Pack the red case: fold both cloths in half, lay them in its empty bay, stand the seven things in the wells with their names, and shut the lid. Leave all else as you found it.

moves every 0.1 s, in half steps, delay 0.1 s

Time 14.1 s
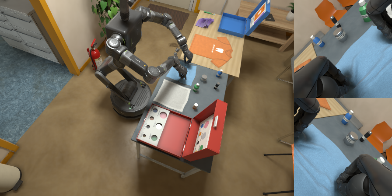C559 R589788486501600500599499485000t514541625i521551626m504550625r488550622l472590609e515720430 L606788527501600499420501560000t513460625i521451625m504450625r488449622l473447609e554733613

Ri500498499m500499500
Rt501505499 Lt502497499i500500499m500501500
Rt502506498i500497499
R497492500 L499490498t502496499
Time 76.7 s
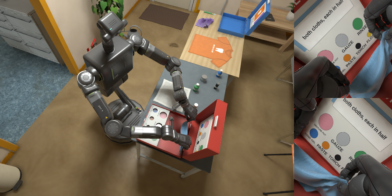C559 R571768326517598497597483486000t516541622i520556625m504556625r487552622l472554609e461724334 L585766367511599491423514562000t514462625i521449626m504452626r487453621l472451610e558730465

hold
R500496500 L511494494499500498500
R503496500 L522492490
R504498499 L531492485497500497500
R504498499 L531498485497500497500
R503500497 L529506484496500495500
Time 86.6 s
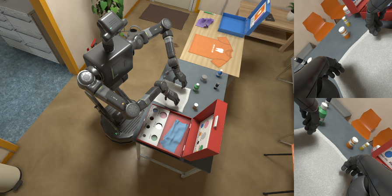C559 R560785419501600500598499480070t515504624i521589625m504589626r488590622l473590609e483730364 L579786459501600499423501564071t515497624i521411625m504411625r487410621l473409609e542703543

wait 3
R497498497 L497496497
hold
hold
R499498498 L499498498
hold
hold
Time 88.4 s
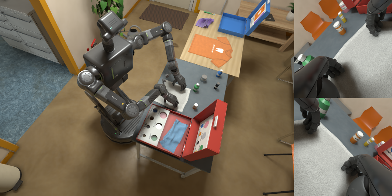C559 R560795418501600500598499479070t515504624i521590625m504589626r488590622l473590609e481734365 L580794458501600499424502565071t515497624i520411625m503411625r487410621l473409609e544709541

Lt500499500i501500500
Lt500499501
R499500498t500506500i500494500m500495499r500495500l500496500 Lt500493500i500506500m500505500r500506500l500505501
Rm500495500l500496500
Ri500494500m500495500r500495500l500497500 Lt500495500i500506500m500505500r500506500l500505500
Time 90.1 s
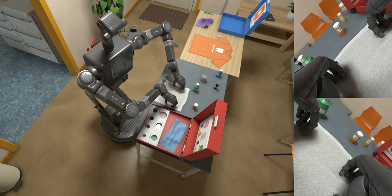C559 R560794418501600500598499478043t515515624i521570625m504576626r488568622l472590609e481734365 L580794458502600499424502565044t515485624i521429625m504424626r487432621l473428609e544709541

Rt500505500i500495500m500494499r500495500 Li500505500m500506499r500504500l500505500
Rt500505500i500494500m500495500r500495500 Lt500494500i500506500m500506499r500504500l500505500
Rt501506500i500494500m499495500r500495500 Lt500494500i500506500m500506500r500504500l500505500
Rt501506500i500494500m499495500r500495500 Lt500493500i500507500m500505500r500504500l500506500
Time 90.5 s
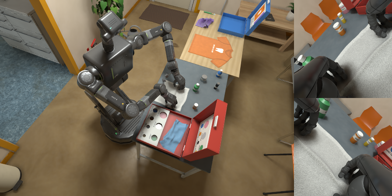C559 R560794418501600500598499478035t514517625i521564626m504571626r488561622l472590609e481734365 L580794458502600499424502565036t515482625i521433626m504429626r487437621l473434609e544709541

Rt501506500i500493500m500494500r500495500 Lt500493500i500507500m500505500r500504500l500506500
Rt500507499i500492499m500494499r500495500 Lt500493499i500508499m500506499r500504500l500506500
Ri499491499m500494499r500495500 Lt500492500i500510499m500506500r500504500l500506500
R497502497t500507500i499492499m500494500r500495500 Lt500493500i499509499m500506500r500504500l500506500
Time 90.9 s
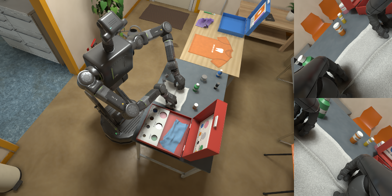C559 R560794418501600500598499478024t515522624i521557626m504565625r488555622l472590609e481734365 L580794457502600499424502565025t515476625i522439626m504434626r487442621l472442610e544709541

Rt500505500i500493499m500495500r500495500 Lt500493500i499509499m500506500r500505500l500506500
Rt500505500i500493499m500495500r500495500 L497502503t500492499i499503498m500507499r500505500l500506500
Rt500507500i500493499m500494500r500495500 Lt501491499m500507499r500505500l500505500
Rt500508500m500495500 Li500500499m500507499r500505500
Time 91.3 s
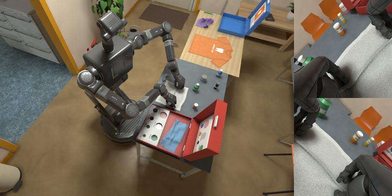C559 R560794418501600500598499478016t515524625i521551626m504559626r488549622l472590609e481734365 L580794457502600499424502565014t515470625i521443625m504439626r487448621l472450610e544709541

Rt500504499i500496498m500494499 Lt500493499m500506499r500505500
Ri500497499m500493499 Lt500493499i500499500m500507499
Lt500493500m500507499
Rm500494500 Lt500493500
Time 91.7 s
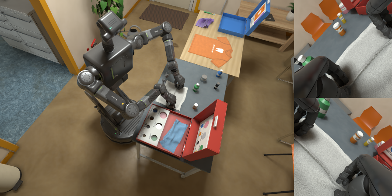C559 R560794418501600500598499478011t515525625i522548625m504553626r488547622l472590609e481734365 L580794458502600499424502565008t515466625i521442625m504444626r487453622l472451610e544709541

Rm500494499 Lt500498499m500507499
Rt500505499i499500500m500498499 Lm500506499
Rt501509498i499498499m501497498 Lm500506499
Rt501513497i499495498m501496497 Lt500493499i500501500m500501499r500497500l500497500
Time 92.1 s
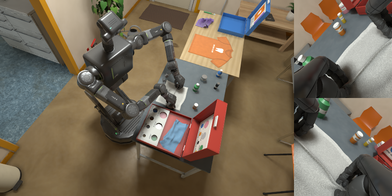C559 R560794418501600500598499478009t515526624i521549625m504552626r488547622l472590609e481734365 L580794458502600499424502565006t515467625i521442625m504449626r487453621l472451610e544709541

Rt501514497 Lt501488497i500503499m500502498
Rm500496498 Lt501484496i500505499
Lm500503498
hold
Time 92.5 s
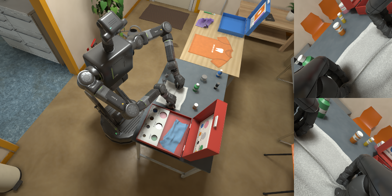C559 R560794418501600500598499478007t515528624i521549625m504552626r488547622l472590609e481734365 L579794458502600499424502565002t515462625i521442626m503447625r487450621l472448610e544709541

Lm501504498r500501500l501501500
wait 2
L500500500
R500498497 L500496500
R499492498 L500492500
R499484498 L500484500
R499476498 L499476498m500505498
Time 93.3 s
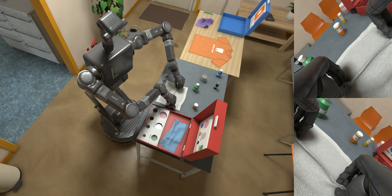C559 R560794418501600500598499478007t515529624i521549625m504552626r488547622l472590609e482734365 L580794458501600499424502565002t515462625i521442626m504447626r487451621l473449610e543708541

R499470498 L497468497
R500464500 L496464498
R498462501 L499462498
R498464501e504490499 L499464498
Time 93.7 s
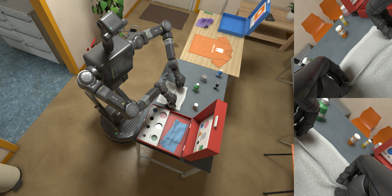C559 R560788418501600500598499478006t515529624i521549625m504551626r488547622l472590609e483731364 L579788458502600499424502565002t515462625i521443626m504447626r487451621l473449610e543705543

R498468501 L497468497
R499476498 L496476498
R499486498
R497494500 L499494498
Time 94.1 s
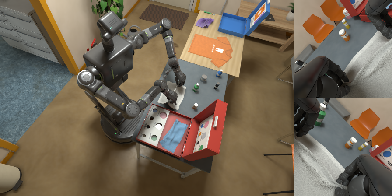C559 R560783419501600500598499478006t515529624i521549625m504551626r488547622l472590609e483730363 L579783457502600499424502565002t515462625i521443625m504447626r487451621l473449610e542703543

hold
hold
hold
R499464498 L497464500
R499428498 L497430500
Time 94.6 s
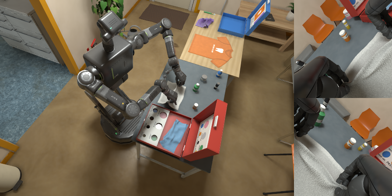C559 R560782419501600500598499478006t515529624i521549625m504551626r488547622l472590609e483729363 L579781457501600499424501565002t515462625i521443625m504447626r487451621l473449610e542702544

R499396498e520438486 L499396498500500500500
R495390497e520424484 L496390495
R490392482e512412470 L492392481
R486402460500498500500e497412456 L483404460500498500500
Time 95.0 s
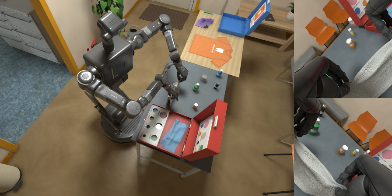C559 R559762418502600500598498478006t515529624i521549625m504551626r488547622l472590609e486715359 L579762456502600499424502565002t515462625i521443625m504447626r487451621l473449610e539695547

R474426431500498500500 L473428432
R467448408 L465448410500498500500
R461468395502498499500 L462468397499498498500
R460478391500496497500 L460478394e567572402
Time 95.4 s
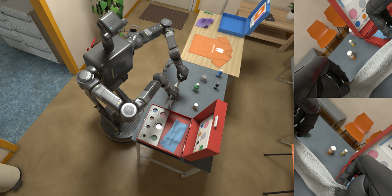C559 R554750402502600500598498479006t515529624i521549625m504551626r488547622l472590609e479706345 L573751441502600499423502564002t515462625i521443625m504447626r487451621l473449610e548706536

R458488392 L461486395499496498500e562564390
R460490394499496498500 L461490395
R463494394 L461494395499496498500
R464494393499498498500 L463496394
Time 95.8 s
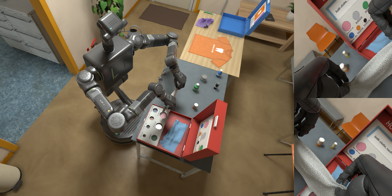C559 R547749382504600499598496482006t515529624i521549625m504551626r488547622l472590609e464705331 L566749421502600498422503562002t515462625i521443625m504447626r487451621l473449610e559718514

R467496390499498498500 L467496393497498497500
R470496390500496497500 L471496392499498496500
R477498392500496497500 L477498395499496496500
R483498393500498497500 L481498397e503508387
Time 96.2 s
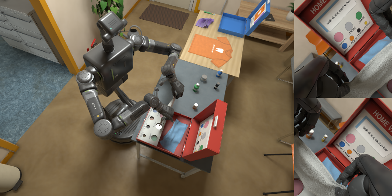C559 R541748361505600499599495484006t515529624i521550625m504552626r488547622l472590609e448704322 L561749400504600497421505561002t515462625i521443626m504447626r487451621l473449610e563725489

R492498398499498496500 L489498404497498497500
R501498403 L498496409496498495500
R516498415499498496500 L513498417
R531498424499500496500i499493497 L529500428496498495500
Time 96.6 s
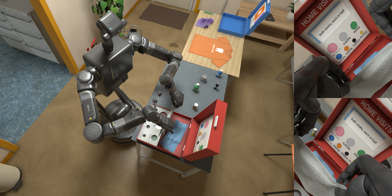C559 R541749342507600499599493485006t516529624i521550625m504552626r488547622l472590609e439704319 L560749382506600496420507560002t515462625i521443626m504447626r487451621l473449610e561725471

R549500440498500494500 L545500445
R561500458498500494500 L557500462495500497500
R566502470 L564502474495500497500
R564502477499500496500 L563504479496500495500e503492497
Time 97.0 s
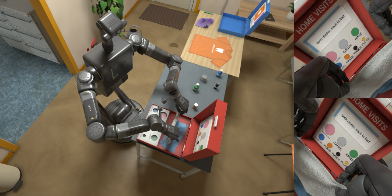C559 R552749332510599499598490485006t516530624i521550625m504552626r488547622l472590609e446705321 L570749372508599494420510559002t515462624i521443626m504447626r487451621l473449610e560724466

R562504478499500496500 L560506482496500495500e503490497
R555506479499500496500 L555506481
R550510480499500496500 L550510482497500497500
R546512481 L546512483497500497500
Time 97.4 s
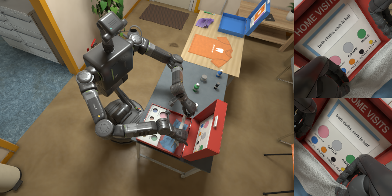C559 R563751327512599499598488485006t516530624i521550625m504552626r488547622l472590609e455706326 L581751368510599493420512559002t515462624i521443626m504447626r487451621l473449610e561722464

R541516484497500497500 L540516486
R535516487 L532518489
R521512494 L519512495
L507504499
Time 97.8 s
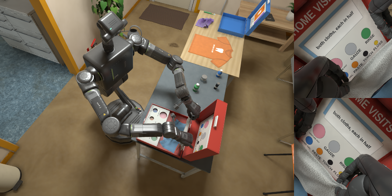C559 R571754325513599498598487486006t516530624i521550625m504552626r488547622l472590609e462708330 L588754366511599492421513559002t515461624i521443626m504447626r487451621l473449610e560723463

hold
hold
hold
hold
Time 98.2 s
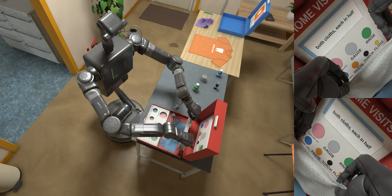C559 R571754325514599498598486485006t516530624i521550625m504552626r488547622l472590609e462708330 L588754366511599492421514559002t515461624i521443626m504447626r487451621l473449610e560723463

hold
hold
hold
hold
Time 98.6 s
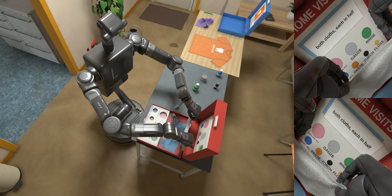C559 R571754325514599498598486485006t516530624i521550625m504552626r488547622l472590609e462708330 L588754366511599492421514559002t515461624i521443626m504447626r487451621l473449610e560723463

hold
hold
L500498503
hold
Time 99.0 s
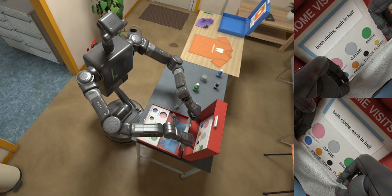C559 R571754325514599498598486485006t516530624i521550625m504552626r488547622l472590609e462708330 L588754366511599492421514559002t515461624i521443626m504447626r487451621l473449610e560723463

hold
hold
hold
hold
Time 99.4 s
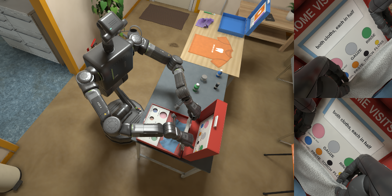C559 R571754325514599498598486485006t516530624i521550625m504552626r488547622l472590609e462708330 L588755366511599492421514559002t515461624i521442626m504447626r487451621l473449610e560723463

hold
hold
hold
hold
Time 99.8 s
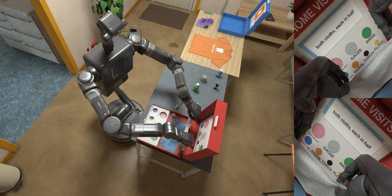C559 R571754325514599498598486485006t516530624i521550625m504552626r488547622l472590609e462708330 L588755366511599492421514559002t515461624i521442626m504447626r487451621l473449610e560723463

hold
hold
R498500501 L498498501
R506514498500500497500 L506506498499500498500
R512532496 L515516496
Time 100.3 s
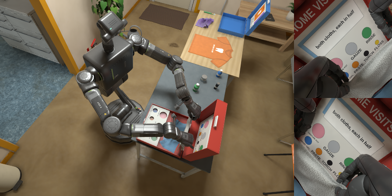C559 R571755324514599498598486485006t516530624i521550625m504552626r488547622l472590609e462708330 L588755365511599492421514559002t515461624i521442626m504447626r487451621l473449610e560723463

R512546496499500496500 L515528496497500497500
R507548499499500496500 L509532498
R491546502499500493500 L491534505496500495500
R476540509499500493500 L478532510495500494500
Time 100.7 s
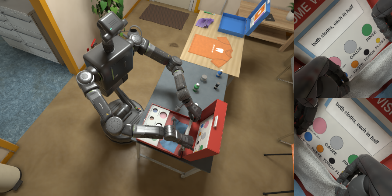C559 R573764324517599498597483485006t516530624i521550625m504552626r488547622l472590609e463713332 L590761365513599490421516559002t515461624i521442626m504447626r487451621l473449610e559727463

R462536513498500491500 L464532516494500492500
R458530518498500491500 L460530517494500492500
R457528517498500488500 L455530518494500489500e495524525
R457526517498500488500 L455528518494500489500
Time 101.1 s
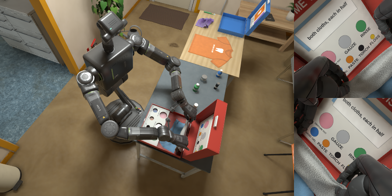C559 R566771327523597496596477486006t516530624i521550626m504552626r488547622l472590609e454718328 L583767368519597486422523558002t515461624i521442626m504447626r487451621l473449610e557732468

R460526517498500488500 L460526517492500491500
R466520515500500490500 L466522515494500492500
R479510509 L479512512
R490502503 L489504506
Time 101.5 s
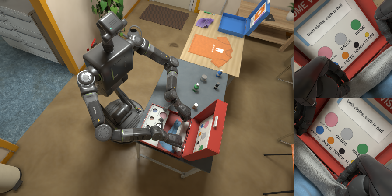C559 R560775329529596496595471486006t516530624i521551626m504552626r488547622l472590609e446723326 L577772370524596483423530557002t515461624i521442626m504447626r487451621l473449610e556736472

R498498501
hold
hold
hold
R481510508498500491500 L482512510495500494500
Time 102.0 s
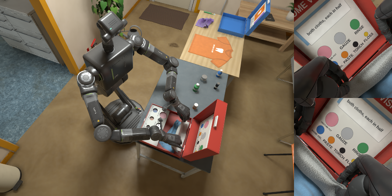C559 R560775329529596496595471486006t516530624i521551626m504552626r488547622l472590609e446723326 L577772370524596483423529557002t515461624i521442626m504447626r487451621l473449610e556737472

R463522515497500484500 L465528518490500488500
R448534522498500478500 L452540524488500482500
R448532522497500477500 L451536522486500480500
R449534523497500477500e426586529 L450540520486500480500
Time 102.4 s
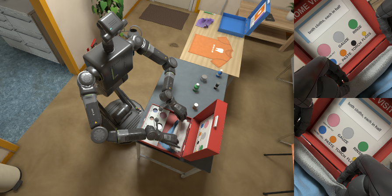C559 R554780332538592495591461486006t516531624i521551626m504552626r488547622l472590609e435734327 L571777373532592477426539555002t515461624i521442626m504446626r487451621l473449610e552743477

R452532521497500477500e425602551 L452540521485500481500
R457526517498500481500e432600563 L460534517487500484500
R465520511497500487500e448582560 L467524514490500488500
R479510506498500491500 L481514508494500492500
